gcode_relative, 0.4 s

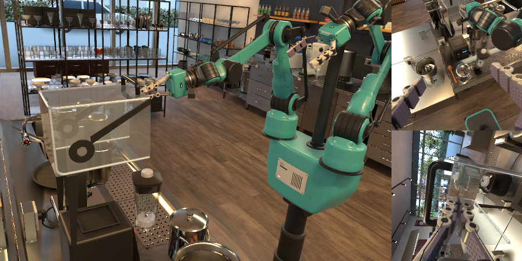R 827 -33 1561, 98 0 -22, -22 0 -98, 2. L 376 166 1694, 74 -23 -63, -23 -97 8, 116. Camera 1212 913 1844, -50 -79 -36, -86 51 8

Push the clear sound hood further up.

T1 G91 G1 X44.6 Y-0.1 Z41.6 A0.1 B-0.2 C0.0 S5.9
T2 G91 G1 X-1.4 Y0.2 Z0.3
